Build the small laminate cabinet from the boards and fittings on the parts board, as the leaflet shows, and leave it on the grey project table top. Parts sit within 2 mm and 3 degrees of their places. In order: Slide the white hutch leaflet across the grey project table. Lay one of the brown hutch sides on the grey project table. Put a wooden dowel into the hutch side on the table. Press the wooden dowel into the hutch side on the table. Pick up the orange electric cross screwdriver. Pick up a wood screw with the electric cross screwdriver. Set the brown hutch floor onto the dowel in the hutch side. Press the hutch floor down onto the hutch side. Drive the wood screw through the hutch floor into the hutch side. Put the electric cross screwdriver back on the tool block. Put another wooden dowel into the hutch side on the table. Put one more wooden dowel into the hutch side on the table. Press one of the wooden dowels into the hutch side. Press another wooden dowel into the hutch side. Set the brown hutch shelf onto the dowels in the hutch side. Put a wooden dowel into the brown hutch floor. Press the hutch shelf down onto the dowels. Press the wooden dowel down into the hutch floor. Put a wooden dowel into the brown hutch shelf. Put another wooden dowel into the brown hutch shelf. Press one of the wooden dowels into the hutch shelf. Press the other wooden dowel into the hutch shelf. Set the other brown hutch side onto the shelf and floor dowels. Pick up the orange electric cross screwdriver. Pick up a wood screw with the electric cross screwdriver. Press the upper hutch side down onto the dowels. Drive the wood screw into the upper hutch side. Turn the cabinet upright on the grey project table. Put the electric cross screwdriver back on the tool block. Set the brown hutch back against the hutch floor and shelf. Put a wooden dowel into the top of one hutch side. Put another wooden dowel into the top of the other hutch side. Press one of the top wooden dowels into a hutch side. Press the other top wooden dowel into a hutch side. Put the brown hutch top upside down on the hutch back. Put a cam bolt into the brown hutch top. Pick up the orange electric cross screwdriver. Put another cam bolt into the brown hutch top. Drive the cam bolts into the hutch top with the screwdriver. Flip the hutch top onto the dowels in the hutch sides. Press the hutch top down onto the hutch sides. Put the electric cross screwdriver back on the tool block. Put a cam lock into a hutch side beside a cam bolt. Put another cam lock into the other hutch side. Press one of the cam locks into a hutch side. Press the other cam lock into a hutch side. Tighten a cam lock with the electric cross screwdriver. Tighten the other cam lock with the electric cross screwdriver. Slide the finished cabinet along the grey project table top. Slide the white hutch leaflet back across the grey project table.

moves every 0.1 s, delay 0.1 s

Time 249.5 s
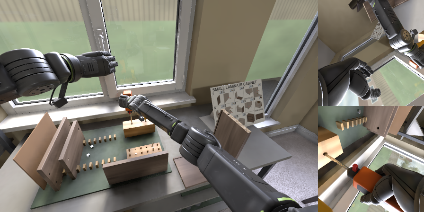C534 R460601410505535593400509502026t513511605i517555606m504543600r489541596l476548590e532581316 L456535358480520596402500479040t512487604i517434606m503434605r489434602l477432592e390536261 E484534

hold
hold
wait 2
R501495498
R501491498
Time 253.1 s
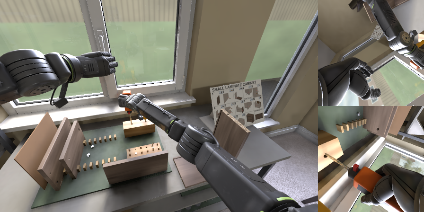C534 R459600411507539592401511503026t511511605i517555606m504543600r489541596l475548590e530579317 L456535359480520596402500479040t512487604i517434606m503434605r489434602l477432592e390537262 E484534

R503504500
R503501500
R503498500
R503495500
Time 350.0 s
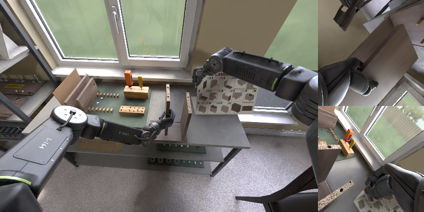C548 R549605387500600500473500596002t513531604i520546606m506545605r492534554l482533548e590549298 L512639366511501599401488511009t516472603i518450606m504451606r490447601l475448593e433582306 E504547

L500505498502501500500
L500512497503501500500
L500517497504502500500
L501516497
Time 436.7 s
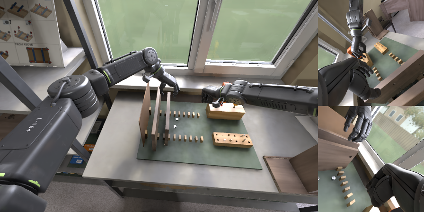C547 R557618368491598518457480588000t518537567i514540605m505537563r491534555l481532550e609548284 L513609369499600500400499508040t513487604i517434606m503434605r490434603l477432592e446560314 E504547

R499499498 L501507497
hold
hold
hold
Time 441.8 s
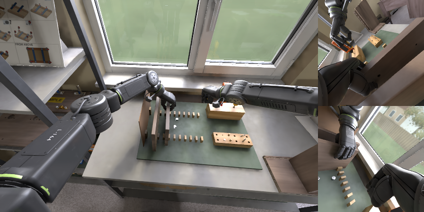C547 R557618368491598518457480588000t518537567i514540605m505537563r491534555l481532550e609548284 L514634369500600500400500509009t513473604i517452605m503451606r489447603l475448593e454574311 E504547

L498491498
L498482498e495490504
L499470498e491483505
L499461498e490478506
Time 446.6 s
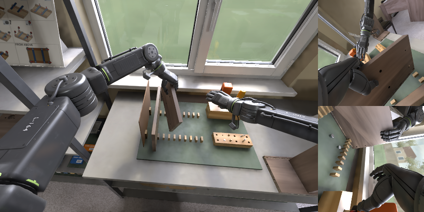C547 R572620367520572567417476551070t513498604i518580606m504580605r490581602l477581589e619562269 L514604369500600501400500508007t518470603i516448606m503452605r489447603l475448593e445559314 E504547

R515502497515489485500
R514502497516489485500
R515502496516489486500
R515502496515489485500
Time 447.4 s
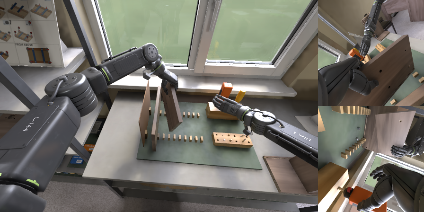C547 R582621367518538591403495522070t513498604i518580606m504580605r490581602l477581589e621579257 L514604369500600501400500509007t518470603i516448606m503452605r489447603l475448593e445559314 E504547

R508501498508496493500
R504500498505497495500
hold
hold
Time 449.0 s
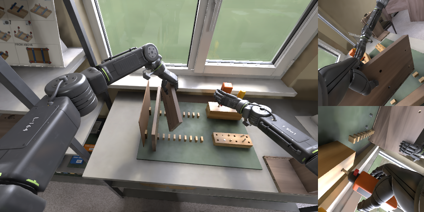C548 R588621381520527594402502520070t513498604i518580606m504580605r490581602l477581589e613588263 L514604369500600501400500509007t518470603i516448606m503452605r489447603l475448593e445559314 E504547

R502499511
R500499505
hold
hold
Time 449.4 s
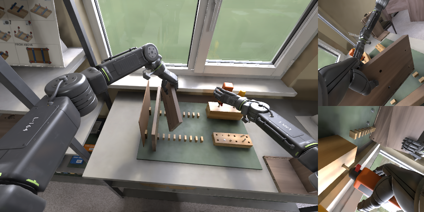C548 R589621385520527594402502520070t513498604i518580606m504580605r490581602l477581589e610588268 L514604369500600501400500509007t518470603i516448606m503452605r489447603l475448593e445559314 E504547

hold
hold
hold
R498498499
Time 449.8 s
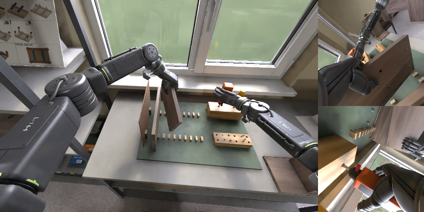C547 R589621385520527594402502520070t513498604i518580606m504580605r490581602l477581589e610588268 L514604369500600501400500509007t518470603i516448606m503452605r489447603l475448593e445559314 E504547

hold
hold
hold
Rt500504500i500498499m500497500r500497500l500498501
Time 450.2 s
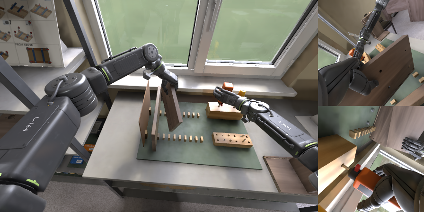C547 R588621385520527594402502520070t513498604i518580606m504580605r490581602l477581589e610588268 L514604369500600501400500509007t518470603i516448606m503452605r489447603l475448593e445559314 E504547

Rt500507500i500496499m500495500r500495500l500496502
Ri500496500m500495500r500495500l500496502
Rt500506500i500493500m500495500r500495500l500496502
Rt500506500i500493500m500495500r500495500l501500500
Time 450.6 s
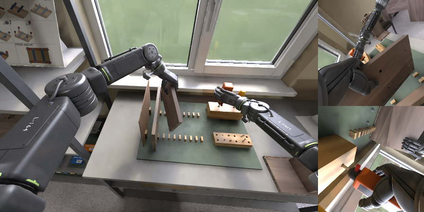C547 R588621385520527594402502520059t513504604i518576605m504575605r490576602l477577591e610588268 L514604369500600501400500509007t518470603i516448606m503452605r489447603l475448593e445559314 E504547

Rt500506500i500494500m500495500r500495500l500501499
Rt500505500i500494500m500495500r500495500
Rt500505500i500495500m500495500r500495500
Rt500504500i500495500m500495500r500495500
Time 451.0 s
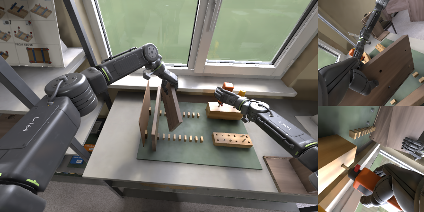C547 R588621385520527594402502520045t513510604i518567605m504569605r490570602l477576591e610588268 L514604369500600501400500509007t518470603i516448606m503452605r489447603l475448593e445559314 E504547

Rt500504500i500495500m500495500r500495500
Rt500499500i500498500m500495500r500495500
Ri500501500m500495500r500495500
Rm500495500r500495500
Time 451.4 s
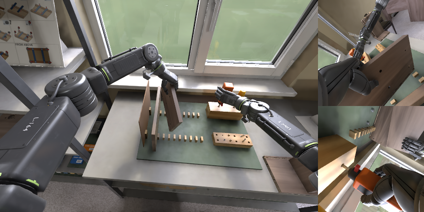C547 R588621385520527594402502520040t513511604i518564605m504563605r490564602l477575592e610588268 L514604369500600501400500509007t518470603i516448606m503452605r489447603l475448593e446559314 E504547

Rm500495500r500495500
Rt500506500i500497500m500499500l499500500
Rt500514499i499493499m500498499
Rt501520497i499490499m500497499r500498499
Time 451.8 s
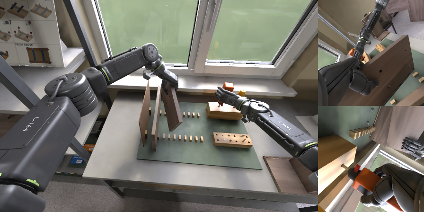C547 R588621385520527594402502520038t513512604i518564605m504561606r490559602l477574592e610588268 L514604369500600501400500509007t518470603i516448606m503452605r489447603l475448593e446559314 E504547

Rm500495498r500497499l500501500
Rt501519496i500489498m500493498
Rt501520496i500488498
Rt501521495m500493498
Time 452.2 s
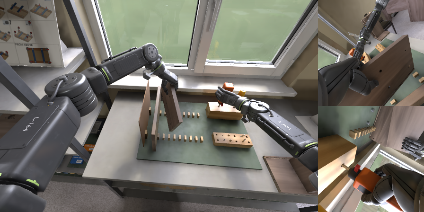C547 R588621385520527594402502520035t513514604i517563605m504560605r490559602l477574592e610588268 L514604369500600501400500509007t518470603i516448606m503452605r489447603l475448593e445559314 E504547

hold
Rt502522495i500488497m500493498
Ri500485497m500497500r500499500l500499500
hold
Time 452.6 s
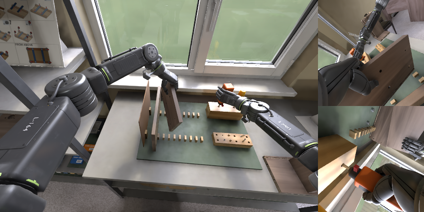C547 R588621385520527594402502520026t512519604i518561605m503554603r490557601l477575592e610588268 L514604369500600501400500509007t518470603i516448606m503452605r489447603l475448593e445559314 E504547

R499494499t504531488i499479494m500495499r500497500l500498501
R499487499t507545474i499470488m500490496r500495499l500497501
R499478499t507547471i499468486m500489495r500494499
R499472498t508547470i500467486m501489495r500494499
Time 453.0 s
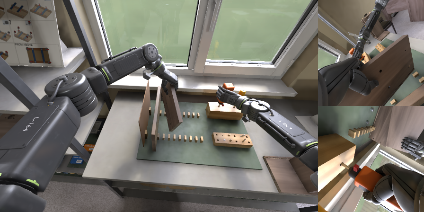C548 R588619385520527594402502520022t512521603i516560604m503552603r490554601l477572593e611587268 L514604369500600501400500509007t518470603i516448606m503452605r489447603l475448593e445559314 E504547

R498468498t508547470m501490496
R498464498i500469487m501491497
R498461498r501495499
R499460498
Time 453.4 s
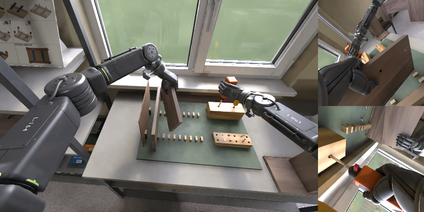C548 R588609385520526594402502520021t513521604i518559604m504551603r490553601l477571593e614580268 L514604369500600501400500509007t518470603i516448606m503452605r489447603l475448593e445559314 E504547

R499466498
R499478498499500501500
Rr500494498l499501500
hold
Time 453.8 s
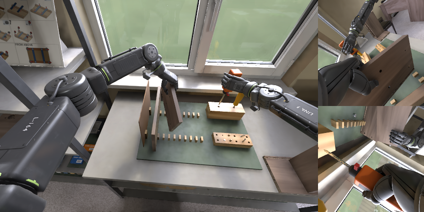C548 R588600385520527594402502520021t514521604i518559604m504551603r490553601l477571593e618571268 L514604369500600501400500509007t518470603i516448606m503452605r489447603l475448593e445559314 E504547

hold
hold
Rt496518498i500489501m500481488r501482491l497499500
Rt496518499r502481489l497498500
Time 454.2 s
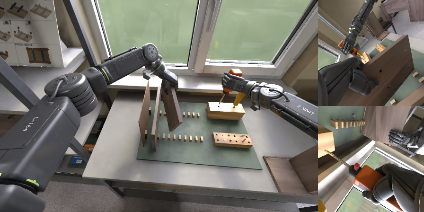C548 R588600385520527594402501520021t514521604i518559604m504551603r490552601l476572593e618570268 L514604369500600501400500509007t518470603i516448606m503452605r489447603l475448593e445559314 E504547

Rm500484489r502484491
Rt497526497i500488499m500488492r504491495
Rt497523497i500487498
Rt497522497i500486498l501503499
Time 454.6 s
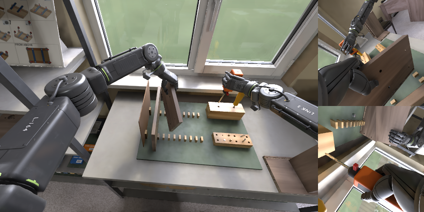C548 R588600385520527594402501520026t514516606i518562608m505548600r489546597l473568594e618570268 L514604369500600501400500509007t518470603i516448606m503452605r489447603l475448593e445559314 E504547

Rt497525496m499486491l498502499
hold
hold
hold
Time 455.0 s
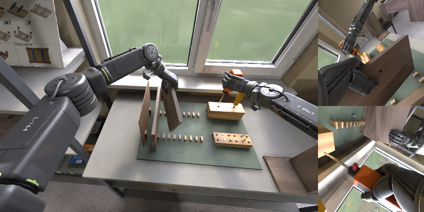C548 R588600385520527594402501520026t514516606i519562608m505548600r490547598l474569594e618570268 L514604369500600501400500509007t518470603i516448606m503452605r489447603l475448593e445559314 E504547

R497500477499499499500
R494501455
R493502437499498499500
R492502431499497499500
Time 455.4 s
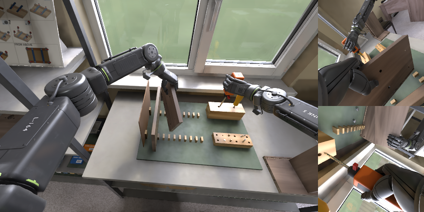C548 R588600377520528594402502520026t514516606i519562608m504548600r490547598l473569593e621569263 L514604369500600501400500509007t518470603i516448606m503452605r489447603l475448593e445559314 E504547

R492503431498497499500
R491504433498496499500
R492504442498496499500
R493505451498496499500
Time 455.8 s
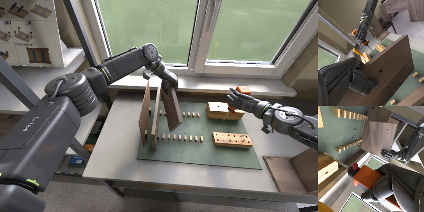C547 R585602355517529594401503517026t514516606i519562608m504548600r490547598l473569593e628565247 L514604369500600501400500509007t518470603i516448606m503452605r489447603l475448593e445559314 E504547

R494505458498496499500
R494508465497495498500
R493512472497494498500
R494514481497494498500
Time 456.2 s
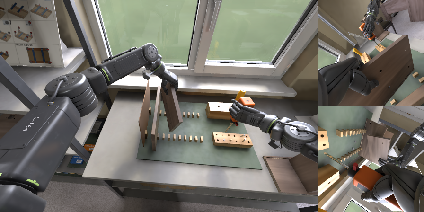C547 R583604342513531594401505512026t514516606i519562608m504548600r490547598l473570593e630564235 L514604369500600501400500509007t518470603i516448606m503452605r489447603l475448593e445559314 E504547

R496514489
R498510495
R499505497
hold
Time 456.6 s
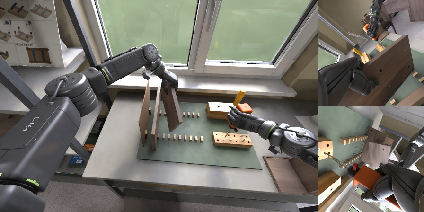C547 R582609339509533594400507507026t514516606i519562608m504548600r490547598l473570593e629566233 L514604369500600501400500509007t518470603i516448606m503452605r489447603l475448593e445559314 E504547

hold
hold
hold
Ri499486499
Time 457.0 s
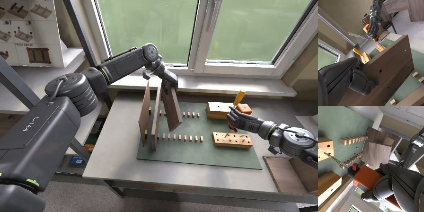C547 R582609339509533594400507507026t514516606i519562608m504548600r490547598l473570593e629566233 L514604369500600501400500509007t518470603i516448606m503452605r489447603l475448593e445559314 E504547

R500499497i499487499
hold
hold
R500498497i500486499
